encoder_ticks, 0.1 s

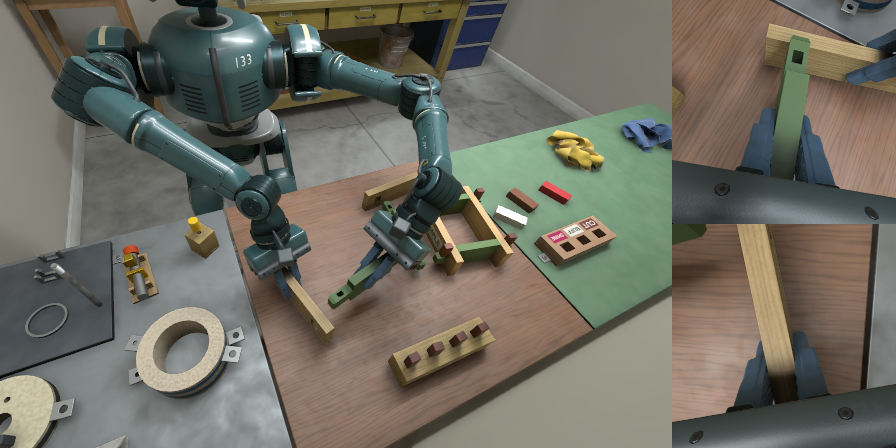R joints 112 -7 -127 66 -68 47 42, 584 88 50, 38 17 -91, 42 -91 0, 17. L joints 96 46 -96 68 -55 62 -51, 620 224 107, 27 -59 -76, -91 -42 0, 17. Torso joints 265. Base. Camera 883 55 634, -59 22 -78, 25 97 8
3325,1968,600,2796,1272,2584,2524,17,3144,2574,955,2826,1420,2754,1465,17,265,0,0,2048

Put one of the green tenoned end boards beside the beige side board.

3328,1969,600,2800,1272,2582,2527,0,3142,2575,952,2838,1415,2743,1474,0,265,0,0,2048
